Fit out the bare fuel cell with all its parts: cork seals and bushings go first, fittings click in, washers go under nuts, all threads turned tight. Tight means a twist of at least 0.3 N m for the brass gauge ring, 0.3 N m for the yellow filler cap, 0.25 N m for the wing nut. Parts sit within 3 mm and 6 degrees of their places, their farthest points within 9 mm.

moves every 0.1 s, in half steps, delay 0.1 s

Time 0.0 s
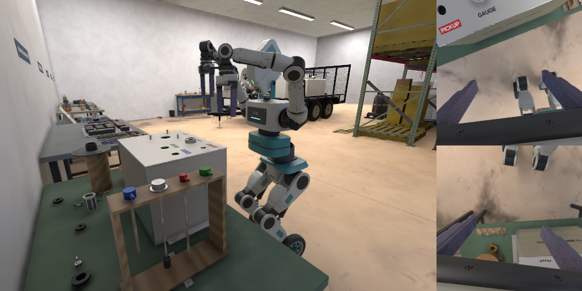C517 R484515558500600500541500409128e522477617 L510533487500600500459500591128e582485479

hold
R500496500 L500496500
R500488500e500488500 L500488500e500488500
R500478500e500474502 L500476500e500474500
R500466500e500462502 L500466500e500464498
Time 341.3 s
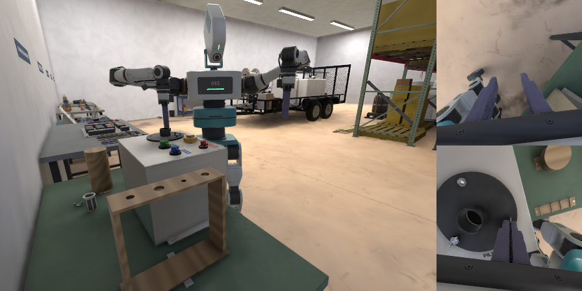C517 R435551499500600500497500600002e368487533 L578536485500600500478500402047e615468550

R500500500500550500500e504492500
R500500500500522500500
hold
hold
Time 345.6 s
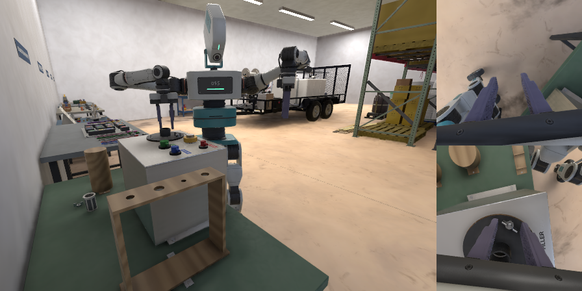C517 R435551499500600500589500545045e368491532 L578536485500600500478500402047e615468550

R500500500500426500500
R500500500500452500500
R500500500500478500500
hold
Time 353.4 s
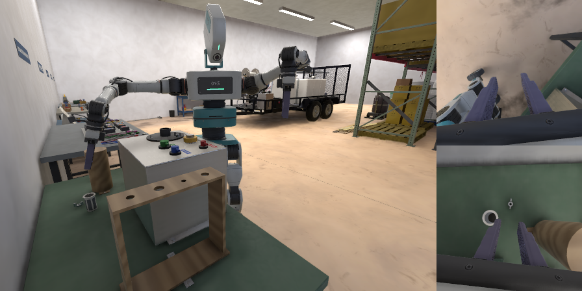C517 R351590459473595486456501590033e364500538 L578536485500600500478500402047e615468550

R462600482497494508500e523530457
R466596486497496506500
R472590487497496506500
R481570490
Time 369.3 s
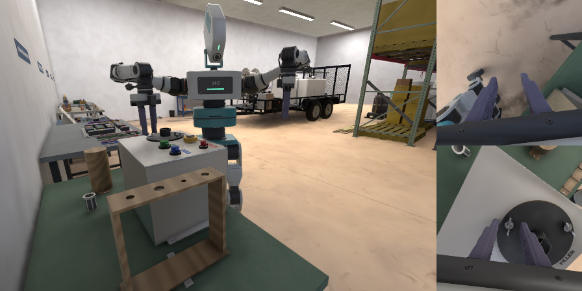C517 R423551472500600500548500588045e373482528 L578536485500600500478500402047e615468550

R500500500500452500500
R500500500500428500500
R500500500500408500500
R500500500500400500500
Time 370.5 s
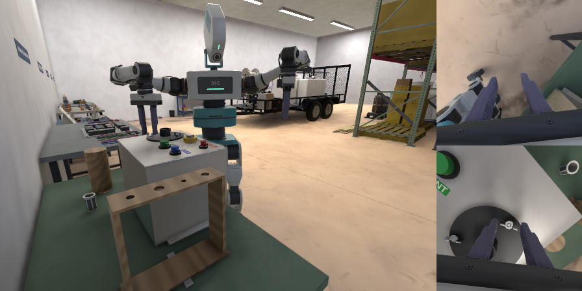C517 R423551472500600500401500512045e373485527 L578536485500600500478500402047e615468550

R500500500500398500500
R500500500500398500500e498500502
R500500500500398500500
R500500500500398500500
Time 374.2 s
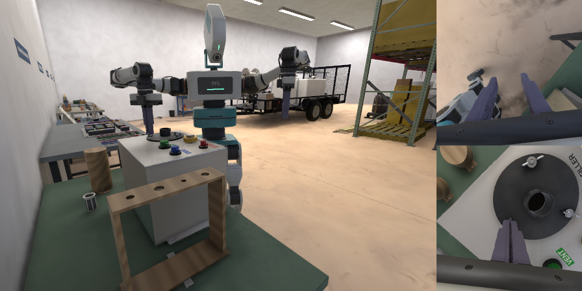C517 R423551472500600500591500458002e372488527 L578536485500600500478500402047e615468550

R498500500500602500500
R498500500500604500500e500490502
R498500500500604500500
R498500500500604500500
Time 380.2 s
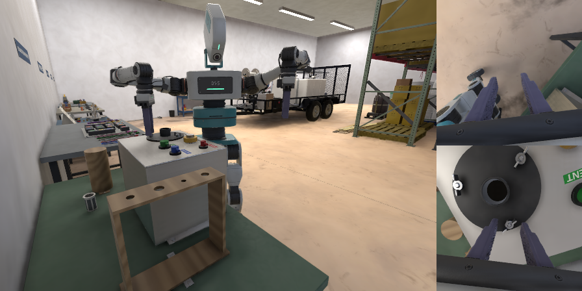C517 R423551472500600500531500405045e372488527 L578536485500600500478500402047e615468550

R500500500500396500500
R500498500500396500500
R500500500500398502500
R500500500500398502500
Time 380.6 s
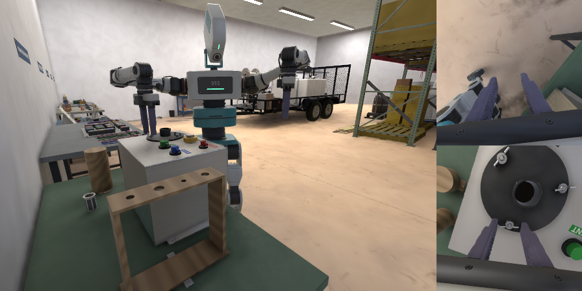C517 R423551472500600500589500454045e372489527 L578536485500600500478500402047e615468550

R500500500500396500500e500500500
R500500500500396500500
R500500500500400500500
R500500500500416500500
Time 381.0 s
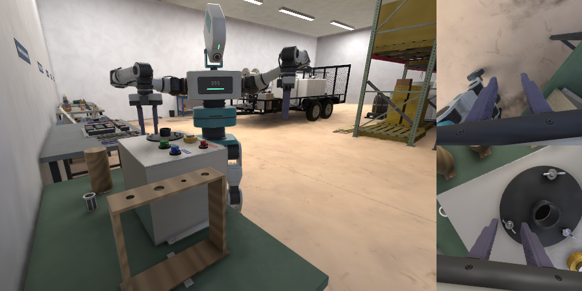C517 R423551472500600500596500529045e372489527 L578536485500600500478500402047e615468550

R500500500500438500500
R500500500500466500500
hold
hold
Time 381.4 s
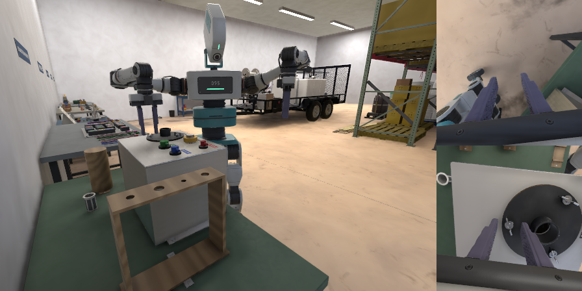C517 R423551472500600500583500555045e372490527 L578536485500600500478500402047e615468550

R500500500500500500460
R500500500500500500460
R500500500500500500460
R500500500500500500463
hold
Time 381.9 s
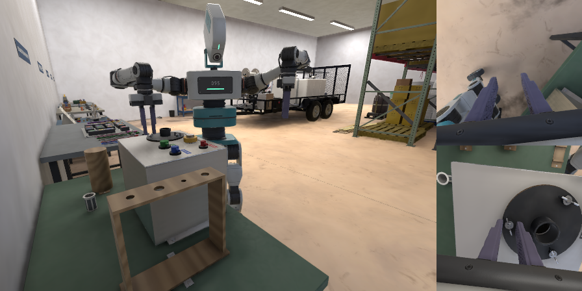C517 R423551472500600500583500555005e372490527 L578536485500600500478500402047e615468550

hold
hold
hold
R500500500500504500500e502492500
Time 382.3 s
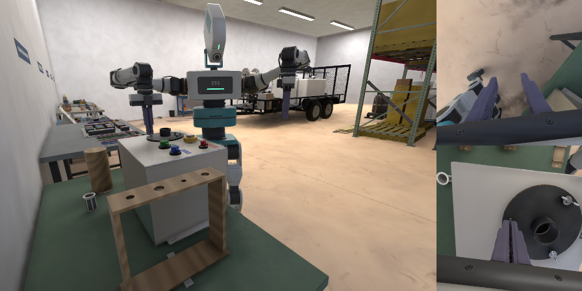C517 R423551472500600500583500555002e372490527 L578536485500600500478500402047e615468550

R500500500500524500500
R500500500500548500500
R500500500500574500500
R500500500500594500500
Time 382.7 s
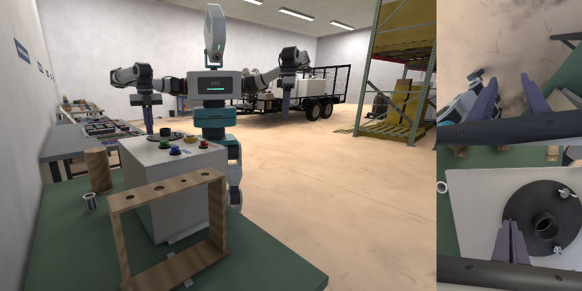C517 R423551472500600500595500533002e372489527 L578536485500600500478500402047e615468550

R500500500500602500500e502492500
R500500500500602500500
R498500500500602500500
R498500500500604500500
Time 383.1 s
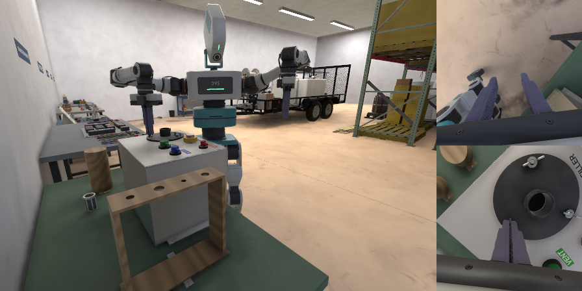C517 R423551472500600500591500459002e372488527 L578536485500600500478500402047e615468550

R498500500500604500500
R498500500500604500500e502492500
R498500500500604500500
R498500500500604500500
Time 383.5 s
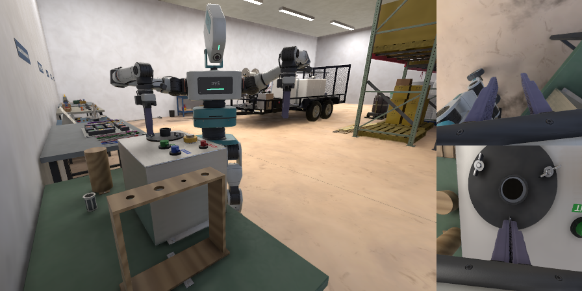C517 R423551472500600500536500407002e372487527 L578536485500600500478500402047e615468550

R498500500500602500500
R498500500500602500500e500492502
R498500500500604500500
R498500500500604500500
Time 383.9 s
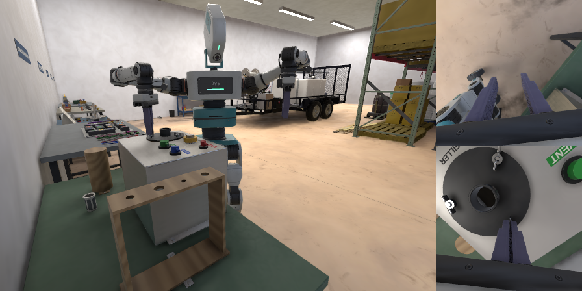C517 R423551472500600500461500408002e373486527 L578536485500600500478500402047e615468550

R498500502500604500500
R498500502500604500500
R498500502500604500500e498492504
R498500502500604500500
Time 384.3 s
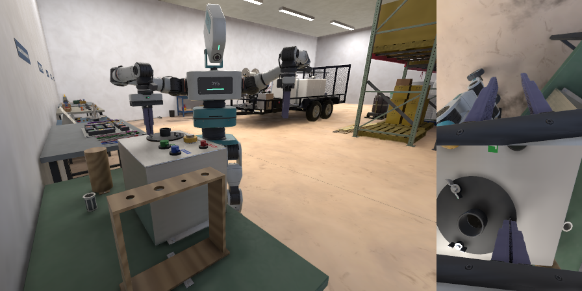C517 R423551472500600500407500462002e373486527 L578536485500600500478500402047e615468550

R498500502500602500500
R500500502500602500500
R500500502500604500500
R500500502500604500500e498492504
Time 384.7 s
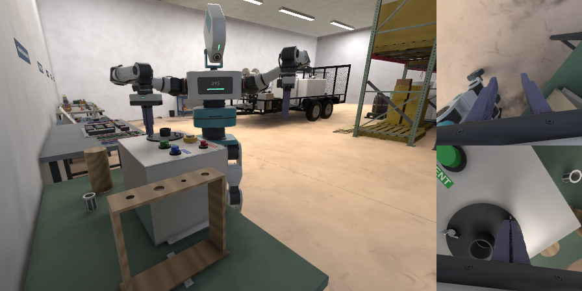C517 R423551472500600500407500537002e373486527 L578536485500600500478500402047e615468550

R500500502500604500500
R500500502500602500500
R500500502500602500500
R500500502500604500500e500494502
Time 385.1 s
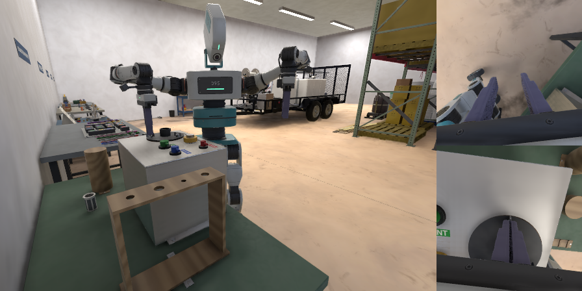C517 R423551472500600500460500592002e373485528 L578536485500600500478500402047e615468550

R500500500500604500500
R500500500500600500500
R500500500500584500500
R500500500500562500500
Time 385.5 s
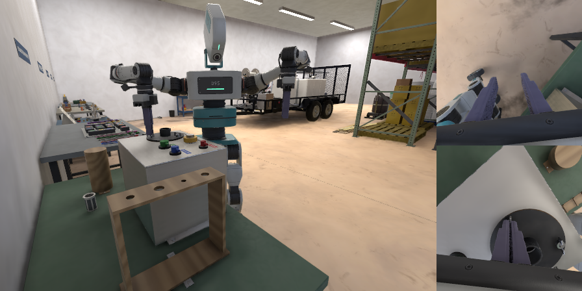C517 R423551472500600500533500594002e373484528 L578536485500600500478500402047e615468550

R500500500500534500500
R500500500500512500500
hold
hold
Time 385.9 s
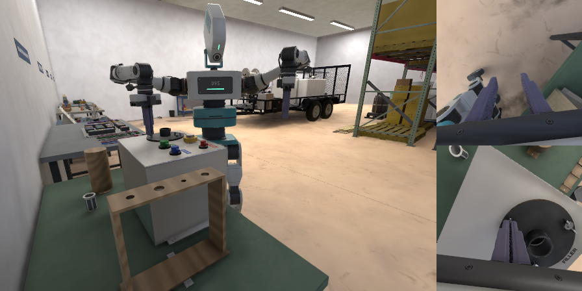C517 R423551472500600500553500585002e373484528 L578536485500600500478500402047e615468550

R500500500500500500540
R500500500500500500540
R500500500500500500540
R500500500500500500540
R500500500500500500540e502494500
R500500500500500500521e502494500
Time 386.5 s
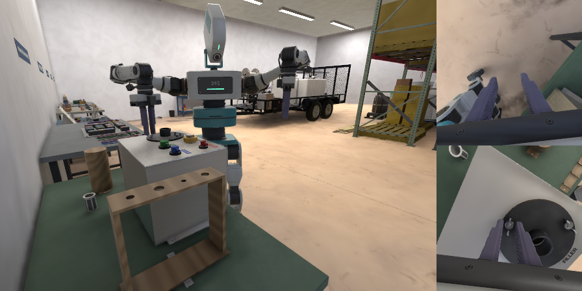C517 R423551472500600500553500585043e373483528 L578536485500600500478500402047e615468550

Re502496500
hold
R500500500500486500500
R500500500500464500500
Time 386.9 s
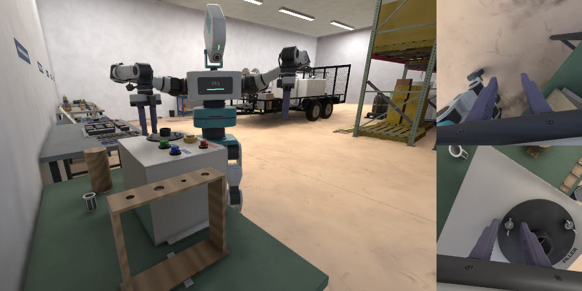C517 R423551472500600500550500587045e373483528 L578536485500600500478500402047e615468550

R500500500500438500500
R500500500500416500500
R500502500500402500500
R500500500500398500500e500500500
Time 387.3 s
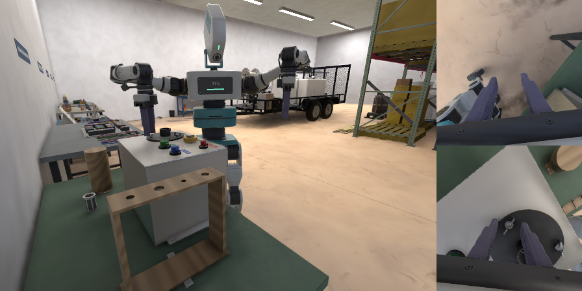C517 R423551472500600500493500600045e373484528 L578536485500600500478500402047e615468550

R498500500500398500500
R500500500500396500500
R500500500500396500500
R500500500500398500500
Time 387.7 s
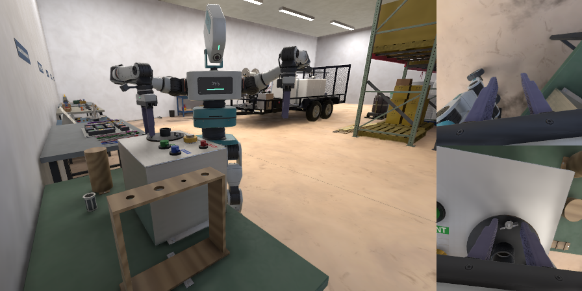C517 R423551472500600500425500567045e373485527 L578536485500600500478500402047e615468550

R500500500498398500500e500498500
R500500500498396500500
R500500500500396500500
R500502500500398500500
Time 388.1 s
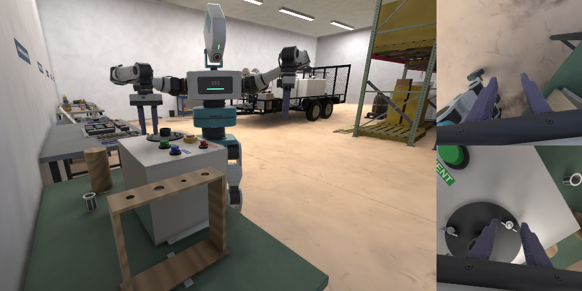C517 R423551472500600500400500495045e372486527 L578536485500600500478500402047e615468550

R500500500500398500500
R500500502500398500500e500500500
R500500500500396500500
R500500500500396500500
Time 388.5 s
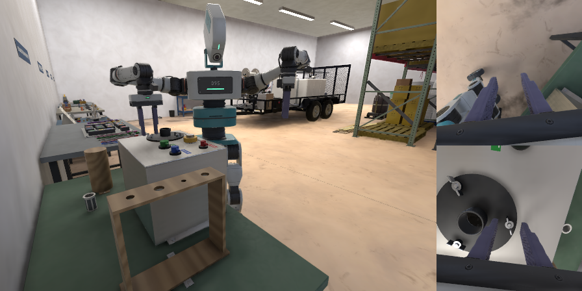C517 R423551472500600500432500427045e372487527 L578536485500600500478500402047e615468550

R500500500500398500500
R500500500500398500500
R500500500500396500500e502500498
R500500500500396500500
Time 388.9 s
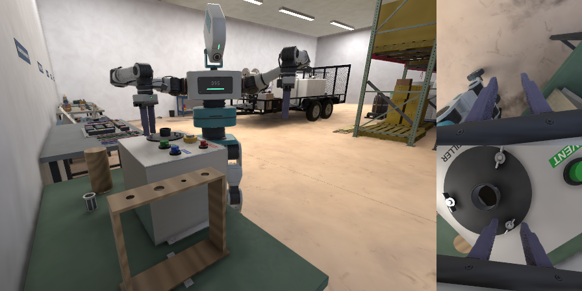C517 R423551472500600500502500400045e372488527 L578536485500600500478500402047e615468550

R500498498500398500500
R500500500500398500500
R500500500500396500500e500500500
R500502500500396500500
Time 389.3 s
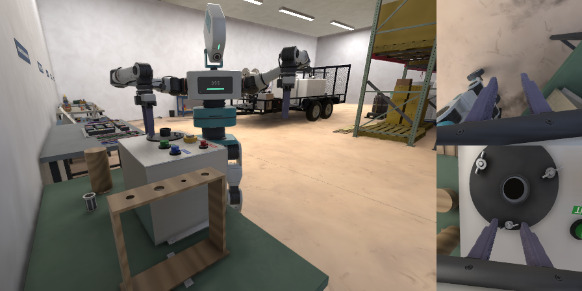C517 R423551472500600500572500430045e372488527 L578536485500600500478500402047e615468550

R500500500500398500500
R500500500500398502500
R500500500500398500500e500500500
R500500500500396500500
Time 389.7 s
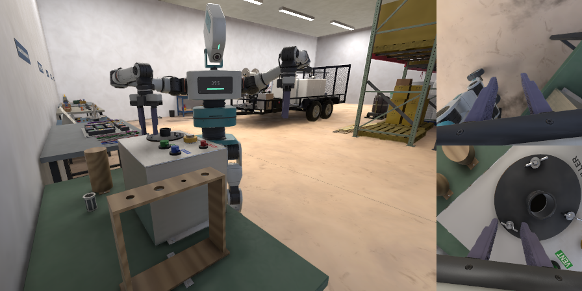C517 R423551472500600500600500500045e372489527 L578536485500600500478500402047e615468550

R500500500500408500500
R500500500500426500500
R500500500500452500500
R500500500500478500500
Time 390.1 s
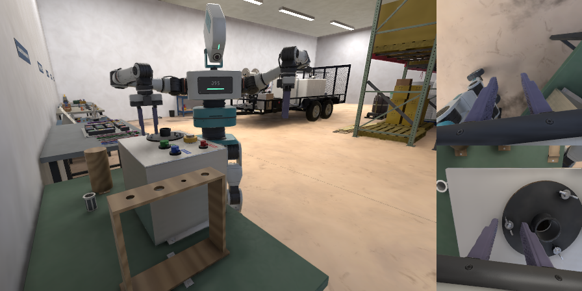C517 R423551472500600500585500553045e372490527 L578536485500600500478500402047e615468550

hold
hold
R500500500500500500460
R500500500500500500460
R500500500500500500460
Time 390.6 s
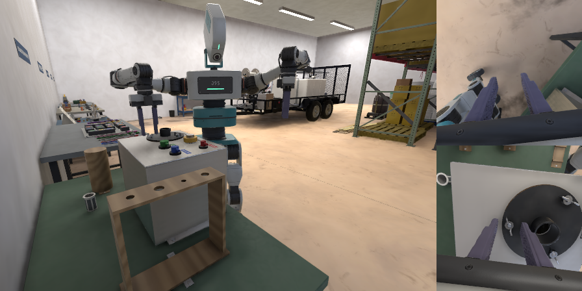C517 R423551472500600500584500555043e372490527 L578536485500600500478500402047e615468550

R500500500500502500468
hold
hold
hold
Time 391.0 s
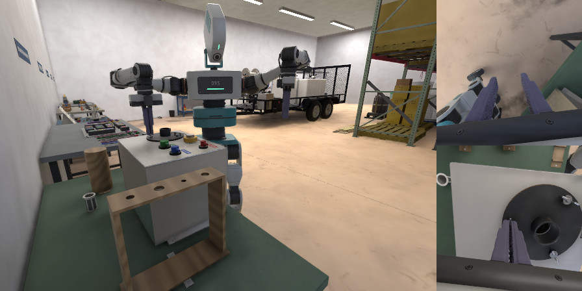C517 R423551472500600500584500554002e372490527 L578536485500600500478500402047e615468550

hold
R500500500500512500500
R500500500500536500500e500492502
R500500500500564500500
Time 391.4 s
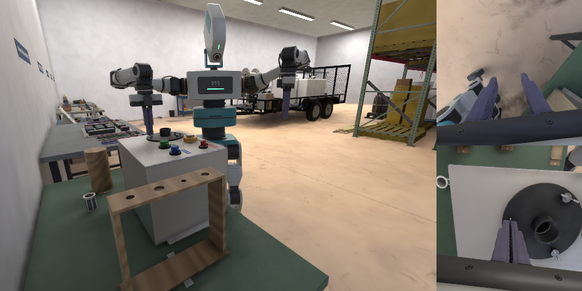C517 R423551472500600500590500544002e372489527 L578536485500600500478500402047e615468550

R500500500500590500500
R500500500500604500500
R500500500500608500500e502492500
R498500500500610500500
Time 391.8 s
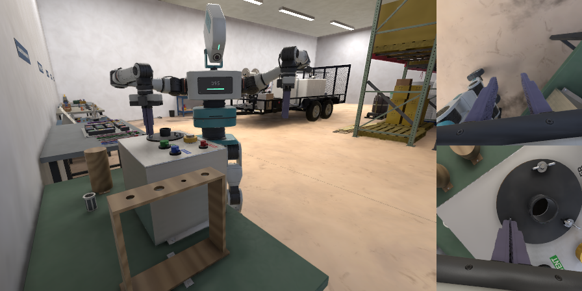C517 R423551472500600500596500472002e372489527 L578536485500600500478500402047e615468550

R498500500500610500500
R498500500500610500500
R498500500500610500500
R498500500500608500500e502492500
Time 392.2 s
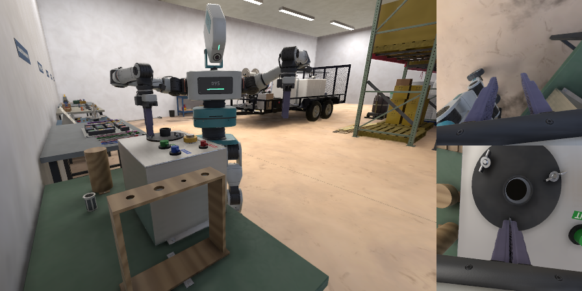C517 R423551472500600500545500411002e372488527 L578536485500600500478500402047e615468550

R498500500500608500500
R498500500500610500500
R498500500500610500500
R498500500500610500500e502492500
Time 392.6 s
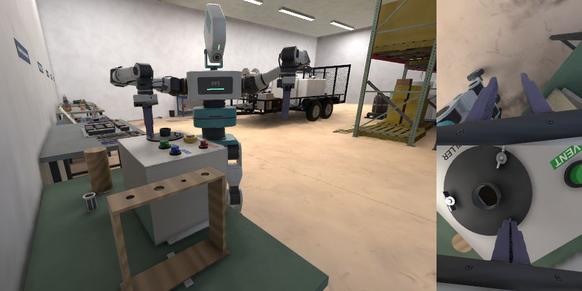C517 R423551472500600500466500406002e372487527 L578536485500600500478500402047e615468550

R498500500500610500500
R498500502500608500500
R498500502500608500500
R498500502500598500500
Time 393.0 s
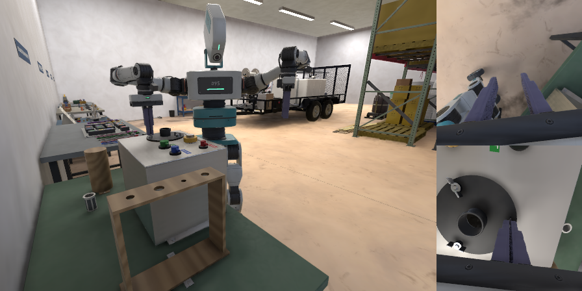C517 R423551471500600500408500461002e373486527 L578536485500600500478500402047e615468550

R498500502500580500500e500494502
R498500502500554500500
R498500502500526500500
hold
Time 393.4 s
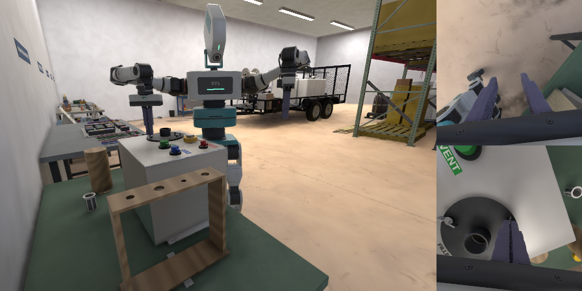C517 R423551471500600500400500499002e373486527 L578536485500600500478500402047e615468550

hold
R500500502500504500524
hold
hold
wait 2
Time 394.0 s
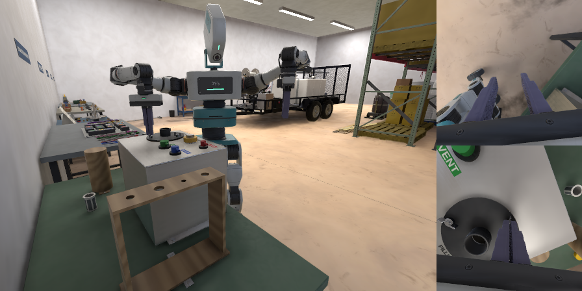C517 R423552472500600500400500500022e373486527 L578536485500600500478500402047e615468550

hold
hold
hold
R500484500
R498466498
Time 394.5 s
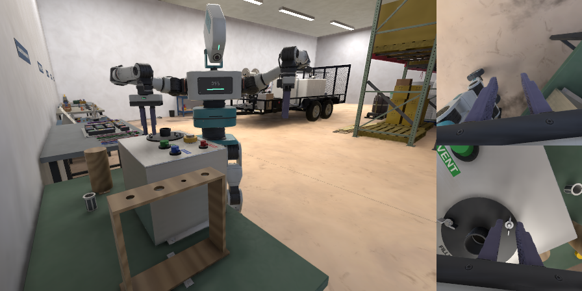C517 R423551472500600500400500501026e373485527 L578536485500600500478500402047e615468550

R491448495500502500500
R479440490500504500537
R449454475498506500500
R421478460494510503500
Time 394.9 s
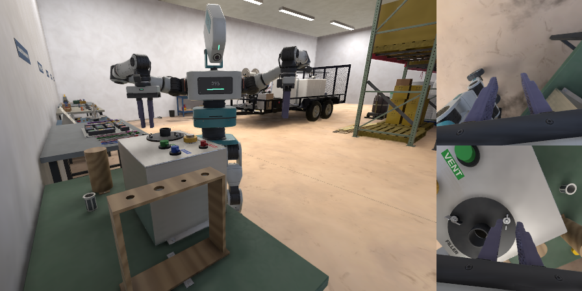C517 R420540470500600499400500502026e372483529 L578536485500600500478500402047e615468550

R409504456494512503500e489504513
R408520454494512503500
R409530456492512503500
R411538458492512505500
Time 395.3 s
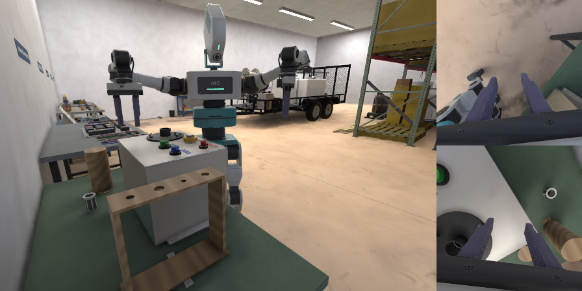C517 R400541460499600495401499511063e370485531 L578536485500600500478500402047e615468550

R415546459492512505500
R419554463494512503500
R424566470494512503500
R433576475492512503500
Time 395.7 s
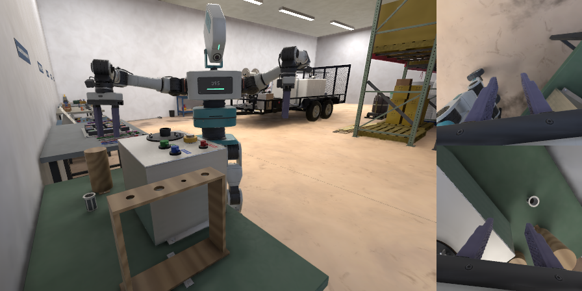C517 R382552452496600492402498520063e369490531 L578536485500600500478500402047e615468550

R442584482492512503500
R450590487492512501500e495520507
R457594493492510501500
R459596494492510501500
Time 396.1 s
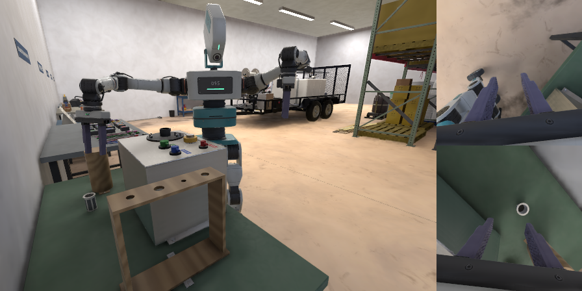C517 R370571448494599487404498529063e368495531 L578536485500600500478500402047e615468550

R461596496494510501500
R466596498494510501500
R470592497494510501500
R472584499494508501500
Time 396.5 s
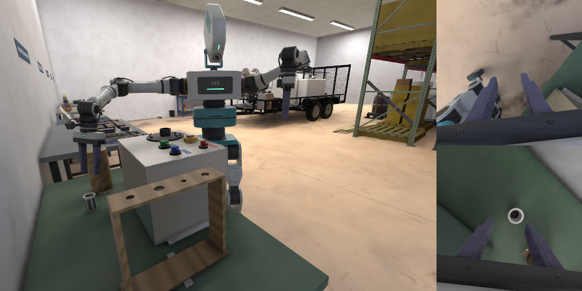C517 R362592447493598484407499536063e370502529 L578536485500600500478500402047e615468550

R478564498494506503500
R484542500496504502500
R494520499498502500500
hold
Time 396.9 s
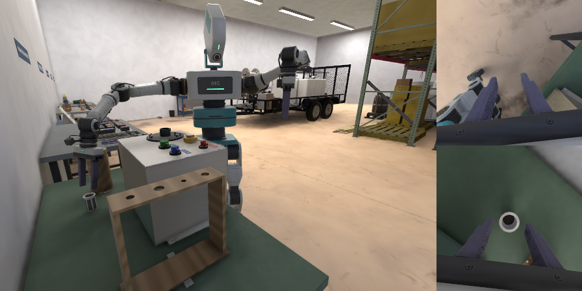C517 R357605447491598481408500540063e371507527 L578536485500600500478500402047e615468550

hold
hold
R498510500
R500522498
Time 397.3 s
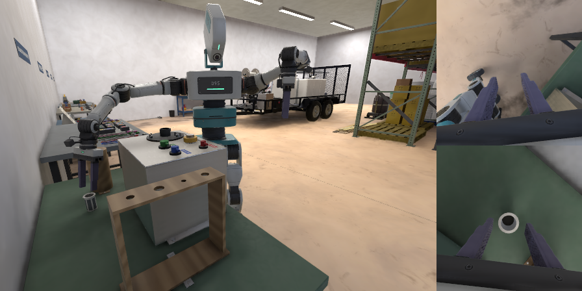C517 R357605447492598481409500540063e371507527 L578536485500600500478500402047e615468550

R500530496
R499530494
R499526494
R500520496
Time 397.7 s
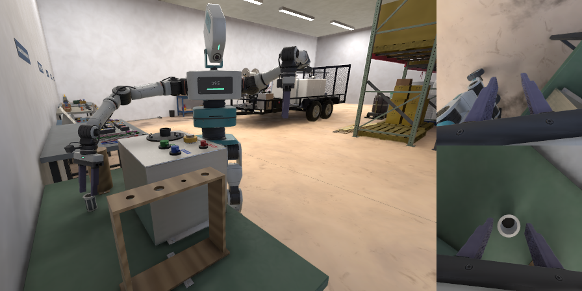C517 R357612446492598481408500540063e374511524 L578536485500600500478500402047e615468550

R500512498
R498504500
hold
R500498500500500500497
R500500500500500500496
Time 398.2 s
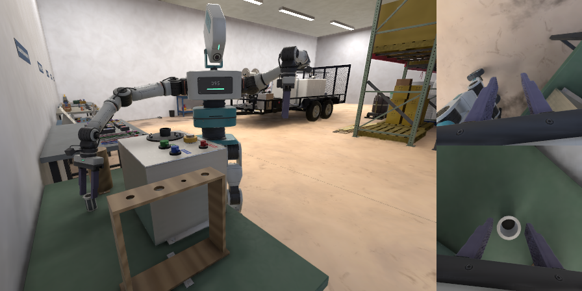C517 R357613446492598481408500540063e375512524 L578536485500600500478500402047e615468550

hold
hold
R500500500500500500497
hold
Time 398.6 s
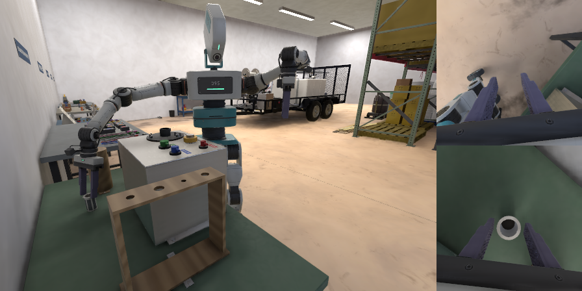C517 R357613446492598481409500540056e375512524 L578536485500600500478500402047e615468550

R500500500500500500497
hold
R500500500500500500497
hold
